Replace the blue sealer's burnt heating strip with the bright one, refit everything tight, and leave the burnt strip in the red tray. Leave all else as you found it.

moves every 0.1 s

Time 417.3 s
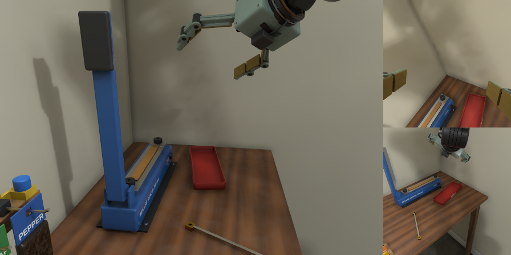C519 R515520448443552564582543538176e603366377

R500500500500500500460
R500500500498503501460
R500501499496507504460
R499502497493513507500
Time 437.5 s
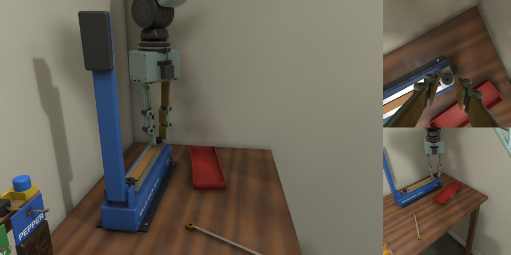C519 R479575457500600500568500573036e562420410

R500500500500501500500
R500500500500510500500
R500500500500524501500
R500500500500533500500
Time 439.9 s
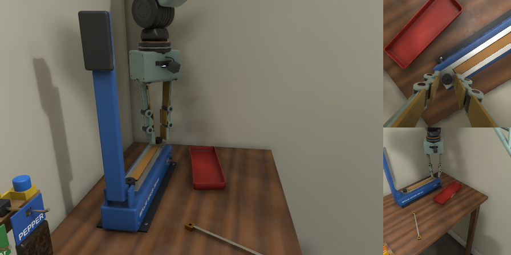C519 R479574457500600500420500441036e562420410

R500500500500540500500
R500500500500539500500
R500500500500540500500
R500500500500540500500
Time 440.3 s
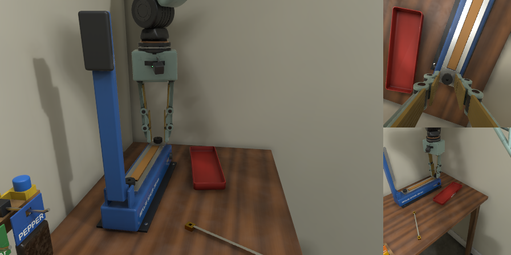C519 R479574457500600500400500490036e562420410

R500500500500540501500
R500500500500539501500
R500500500500539500500
R499500500500540500500
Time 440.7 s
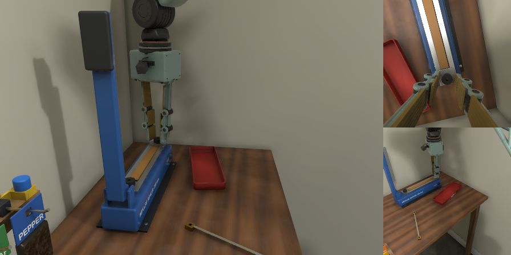C519 R479575457500600500417500556036e562420410

R500500500500540500500
R500500500500540500500
R500500500500540500500
R500500500500538500500
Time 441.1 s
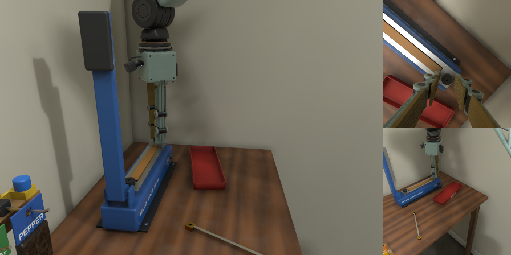C519 R479574457500600500465500594036e562420410

R500500500500535500500
R500500500500528500484
R500500500500514500500
hold
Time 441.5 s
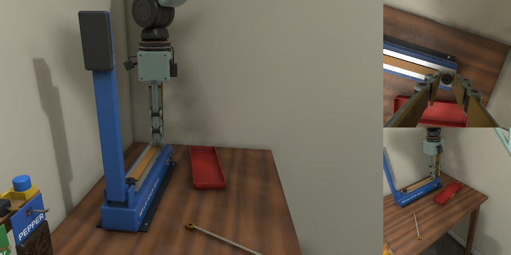C519 R479574457500600500498500600027e562420410

R500500500500500500500
hold
hold
R500500500500495500495
R500500500500482500500
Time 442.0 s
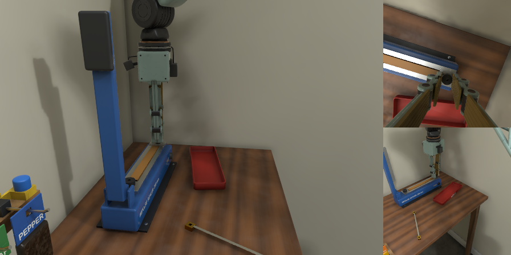C519 R479574457500600500495500600024e562420410

R500500500500470500500
R500500500500464500500
R500500500500461500500
R500500500500460500500
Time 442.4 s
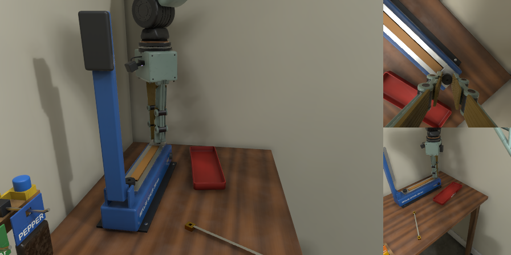C519 R479574457500600500445500584024e562420410

R500500500500460500500
R500500500500460500500
R500500500500460500500
R500500500500460500500
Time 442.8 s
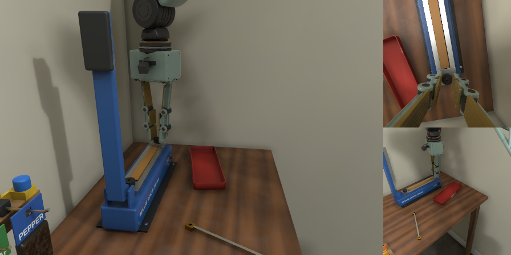C519 R479574457500600500407500536024e562420410

R500500500500460500500
R500500500500461500500
R500500500500460500500
R500500500500460500500
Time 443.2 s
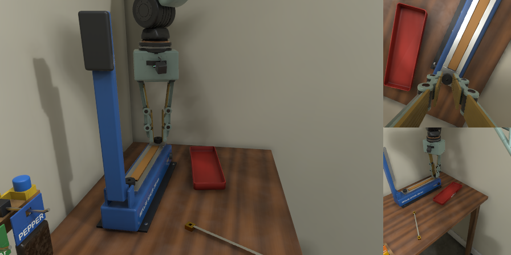C519 R479574457500600500403500476024e562420410

R500500500501460500500
R500500500501460500500
R500500500500460500500
R499500500500460499500
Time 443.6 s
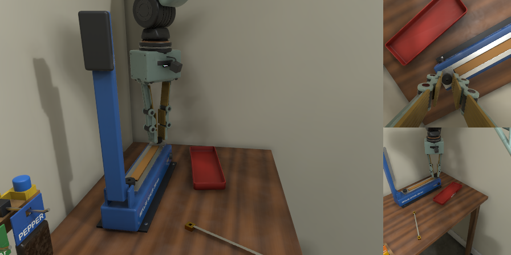C519 R479574457499600500429500429024e562420410

R499500500500461499500
R500500500500461500500
R500500500500460501500
R500500500500460501500
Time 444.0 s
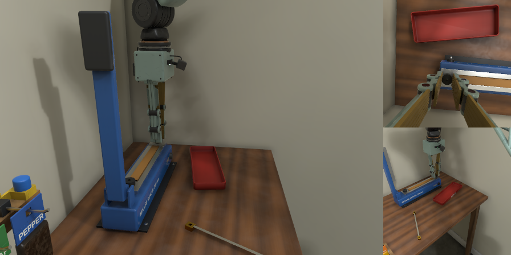C519 R479574457500600500491500400024e562420410

R500500500500460500500
R499500500500460500500
R499500500500460500500
R500500500500460500500
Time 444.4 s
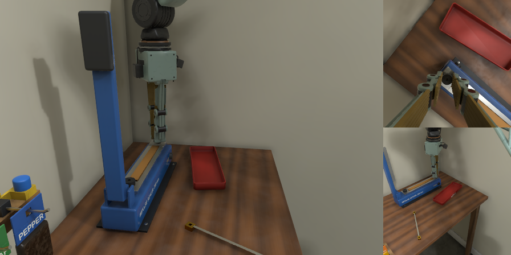C519 R479574457500600500550500414024e562420410

R500500500500460500500
R500500499500460500500
R500500499500461500500
R500500499500461500500
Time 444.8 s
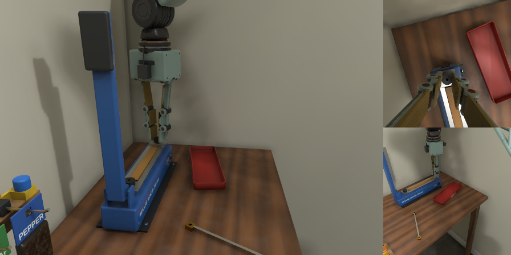C519 R479574457500600500591500458024e562420410

R500500500500460500500
R500500500500460500500
R500500499500460500500
R500500499500460500500
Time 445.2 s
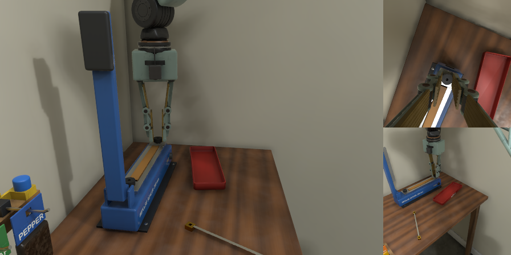C519 R479574457500600500598500519024e562420410

R500500499500461500500
R500500500500463500500
R500500500500467500500
R500500500500480500500
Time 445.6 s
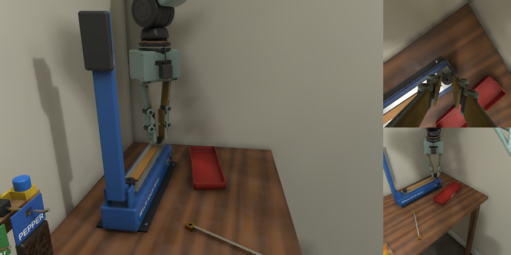C519 R479574457500600500573500569024e562420410

hold
hold
R500500499500500500512
hold
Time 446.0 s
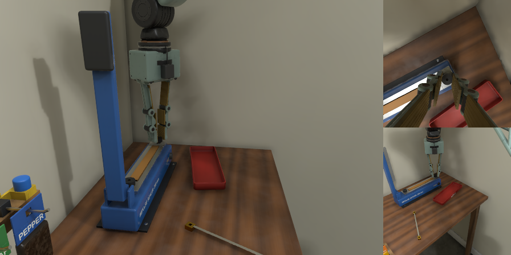C519 R479574457500600500569500573024e562420410

hold
hold
R500500501500502500500
R500500501500513500500
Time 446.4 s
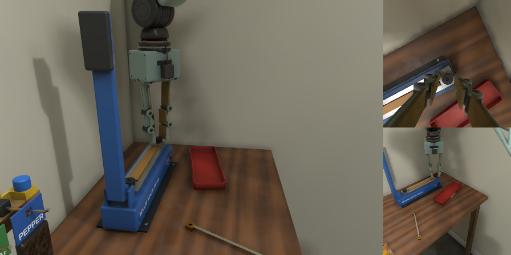C519 R479574457500600500570500572036e562420410

R500500500500527500500
R500500500500536500500
R500500500500539500500
R500500500500540500500
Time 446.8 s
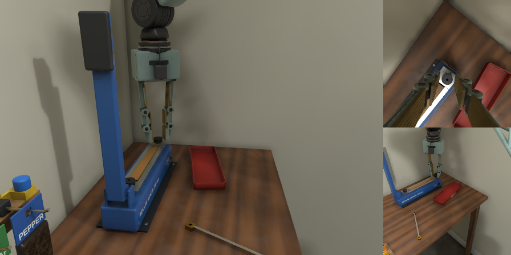C519 R479574457500600500595500530036e562420410

R500500500500540500500
R500500500500540500500
R500500500500540500500
R500500500500540500500
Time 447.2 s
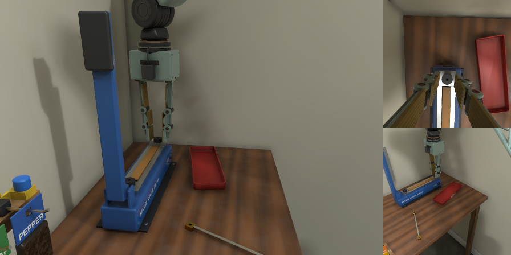C519 R479574457500600500595500469036e562420410

R500500500500540500500
R500500500500540500500
R500500500500540500500
R500500500500540500500
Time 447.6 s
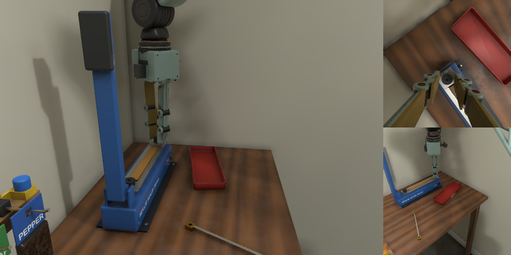C519 R479574457500600500559500419036e562420410

R500500500500540500500
R500500500500540500500
R500500500500540500500
R500500500500540500500
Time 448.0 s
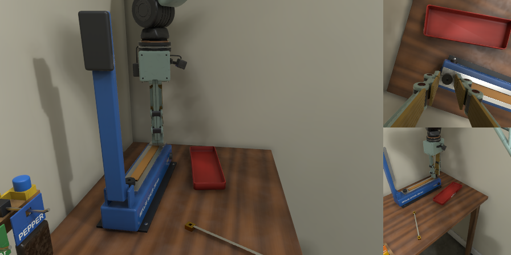C519 R479574457500600500508500400036e562420410

R500500499500540500500
R500500499500540500500
R500500500500537500500
R500500500500531500484
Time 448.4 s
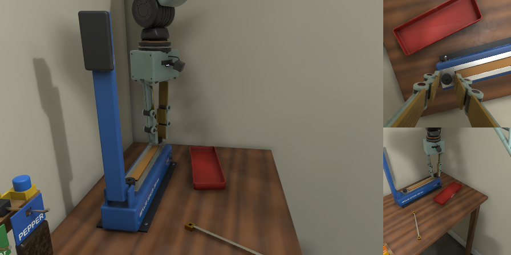C519 R479574457500600500444500417036e562420410

R500500500500518500500
hold
hold
R500500500500500500500
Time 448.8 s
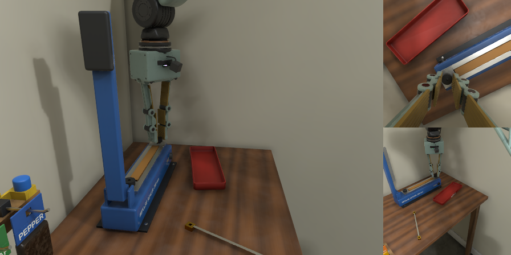C519 R479574457500600500431500427024e562420410

hold
R500500500500497500500
R500500500500484500495
R500500500500471500500
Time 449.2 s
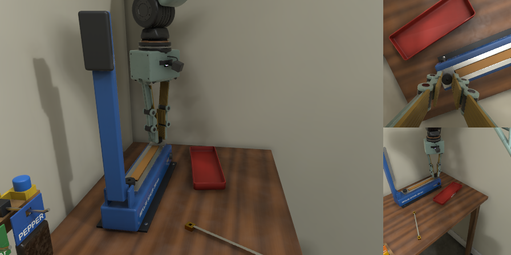C519 R479574457500600500444500417024e562420410

R500500500500464500500
R500500500500461500500
R500500500500460500500
R500500500500460500500
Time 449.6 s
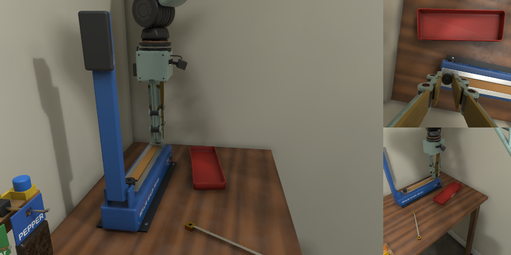C519 R479574457500600500493500400024e562420410

R500500500500460500500
R500500500500459500500
R500500500500459500500
R500500500500460500500
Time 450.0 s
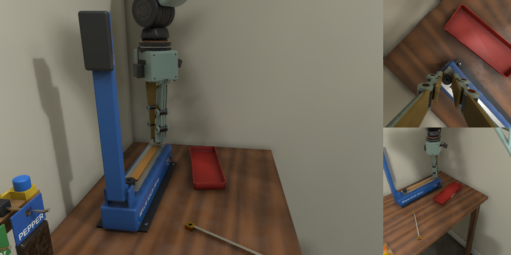C519 R479574457500600500560500420024e562420410

R500500500500460500500
R500500499500460500500
R500500499500460500500
R500500500500460500500
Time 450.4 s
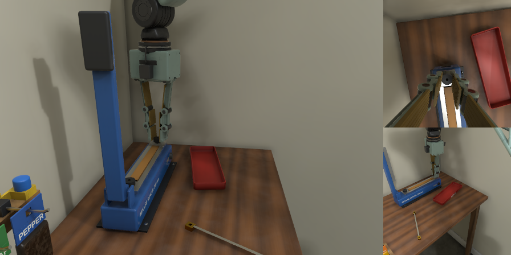C519 R479574457500600500593500462024e562420410

R500500500500460500500
R500500500500460500500
R500500499500459500500
R500500499500459500500
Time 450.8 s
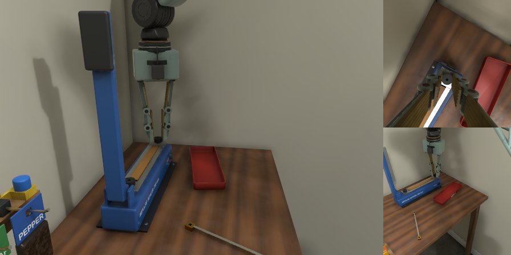C519 R479574457500600500597500524024e562420410

R500500500500461500500
R500500500500464500500
R500500500500471500500
R500499500500485500500
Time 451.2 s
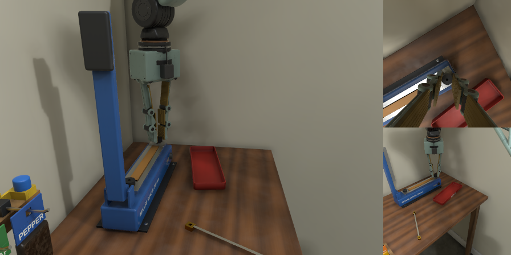C519 R479574457500600500569500572024e562420410

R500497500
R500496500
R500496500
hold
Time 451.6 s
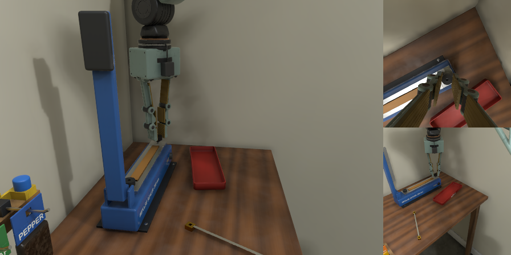C519 R479572457500600500569500573024e562419410

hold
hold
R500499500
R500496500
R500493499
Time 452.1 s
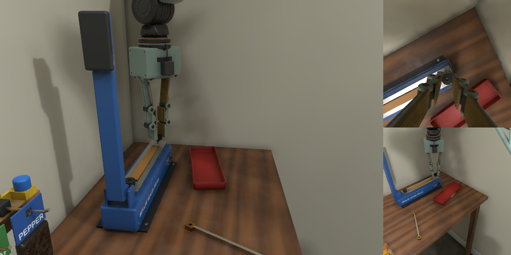C519 R479572457500600500569500572024e563419410

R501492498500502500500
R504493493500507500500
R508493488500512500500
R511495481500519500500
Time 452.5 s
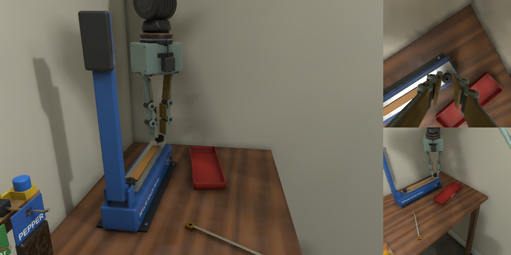C519 R481569454500600500576500565024e564414407

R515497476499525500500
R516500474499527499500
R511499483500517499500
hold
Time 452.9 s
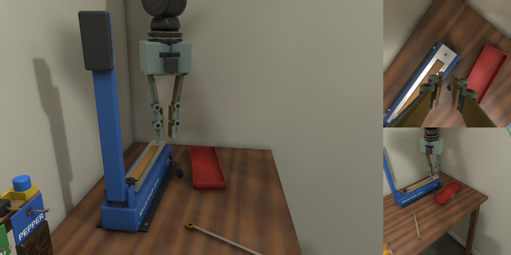C519 R487568445499600501593501536019e567407402

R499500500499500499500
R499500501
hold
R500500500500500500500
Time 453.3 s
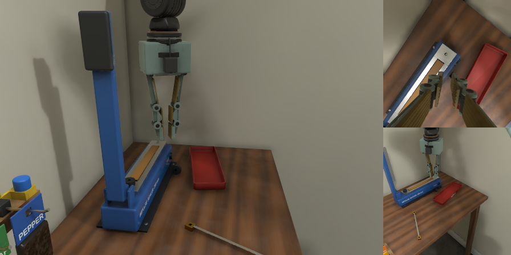C519 R486568445500600500594500535020e567408402

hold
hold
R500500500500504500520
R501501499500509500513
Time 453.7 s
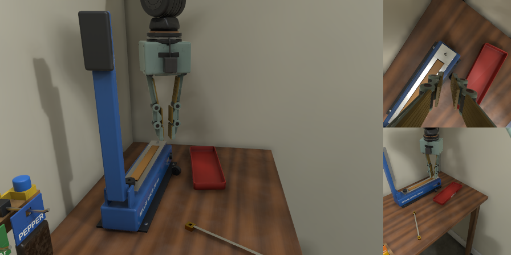C519 R486568445500600500594500533020e567408402

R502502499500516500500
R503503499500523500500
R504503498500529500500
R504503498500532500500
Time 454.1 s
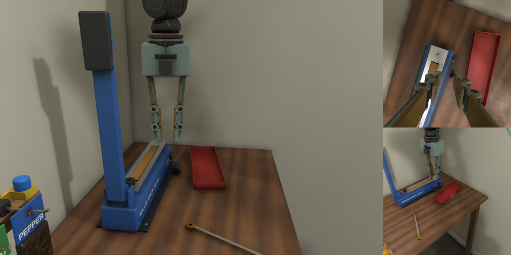C519 R488569444500600500600500500033e567407402

R504504498500534500500
R504505498500535500500
R504504497500536500500
R504503497500536500500
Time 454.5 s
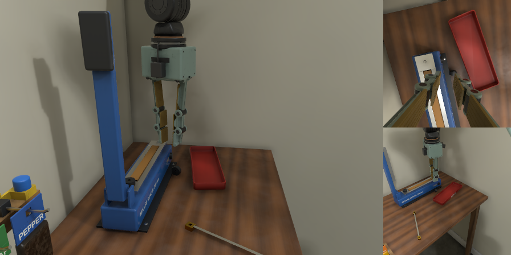C519 R489571443500600501589500455032e567407402

R504504498499535500500
R505505498499535500500
R505504498500535500500
R504503498500534500500
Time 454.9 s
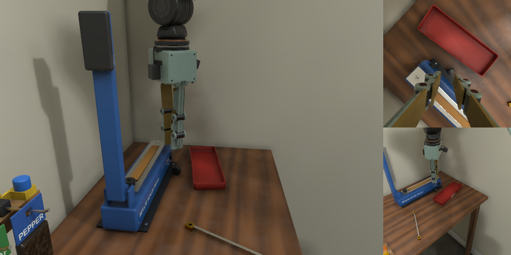C519 R492573442500600500546500411032e568407402

R504504498500534500500
R504505498500535500500
R504504497500534500500
R504504498500532500500
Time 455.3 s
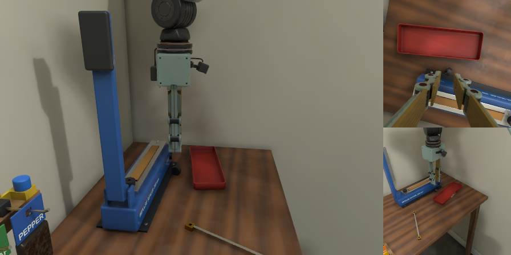C519 R493575441500600500495500400032e568407402

R503506498499526500500
R502508499499520500500
R501512500500512500500
R501515500500505500500
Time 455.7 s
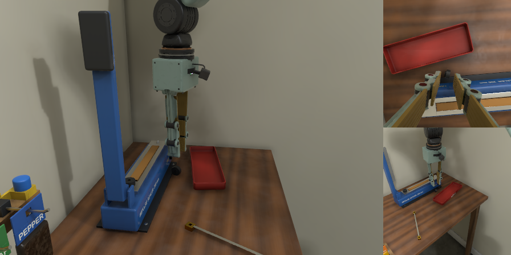C519 R494578441500600500464500407033e567408403

R500516500
R500515500
R500512499
R500507500
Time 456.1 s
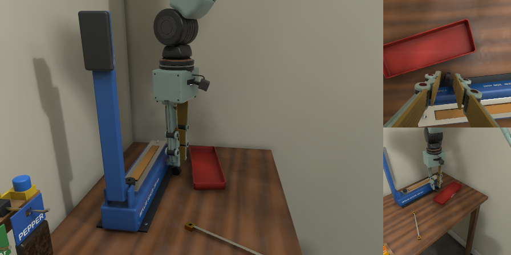C519 R494585440500600500463500407032e564412404

R500503500
hold
hold
hold
R500501501
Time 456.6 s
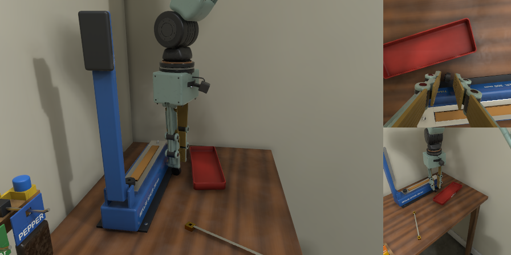C519 R494586440500600500463500407032e564413404

R500503501
R500506502
R500508502
R501506503
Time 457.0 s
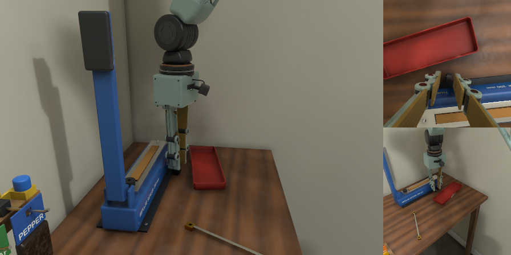C519 R494588441500600500463500407033e563414405

R502503504
R502500505
R502499506
R503498506
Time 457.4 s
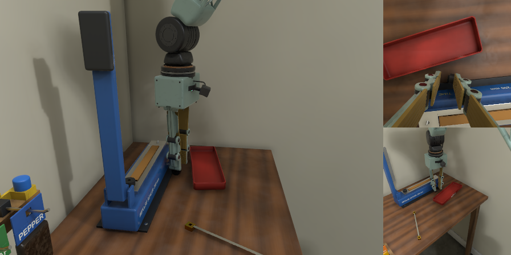C519 R495588443500600500463500407032e564415406

R503497505
R502498505
R502499505
R502500504
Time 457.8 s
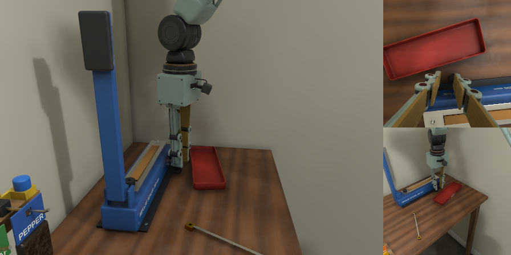C519 R496588446500600500463500407032e565414408

hold
hold
R500500500
hold
hold
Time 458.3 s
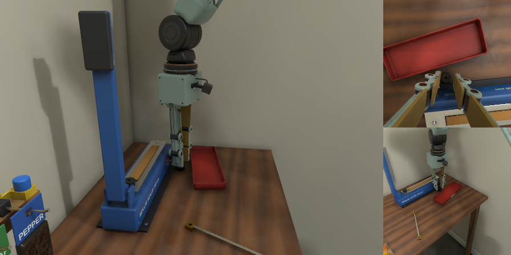C519 R497588446500600500463500407032e565414408

R500498500
R500495500
R500491500
R500488499
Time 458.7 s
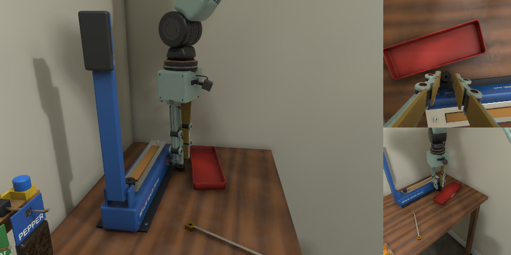C519 R497585446500600500463500407032e566413408

R497484497500498500500
R494482493500496501503
R489480486500493502500
R486479479499491503500
